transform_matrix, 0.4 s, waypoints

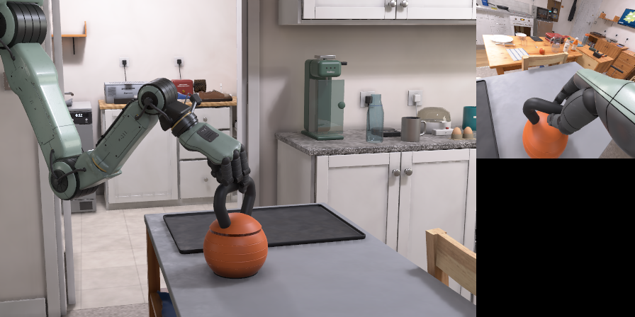R 627 -225 202, 25 29 -92, 80 -60 3, 6, tips 19 39 148, 21 74 151, 8 54 75, -14 52 68. Camera 653 -1639 529, -1 98 -18, 100 1 0
matrix: 0.551 0.796 0.250 0.627 0.744 -0.604 0.287 -0.225 0.379 0.028 -0.925 0.202; gripper: 0.006; thumb: 0.019 0.039 0.148; index: 0.021 0.074 0.151; middle: 0.008 0.054 0.075; ring: -0.014 0.052 0.068

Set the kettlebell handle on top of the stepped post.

matrix: 0.758 0.569 0.317 0.622 0.534 -0.822 0.199 -0.225 0.374 0.018 -0.927 0.202; gripper: 0.000; thumb: 0.023 0.069 0.135; index: 0.028 0.039 0.134
